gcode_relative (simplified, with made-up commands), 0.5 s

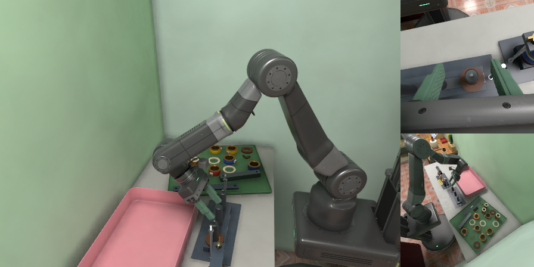R 437 155 170, -64 7 -77, 12 99 -1, 64. Base. Camera 313 818 795, 21 -86 -48, -97 -22 -3

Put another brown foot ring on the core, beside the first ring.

G91 G1 X50.3 Y-90.5 Z41.6 A1.3 B-4.3 C10.4 S71.6
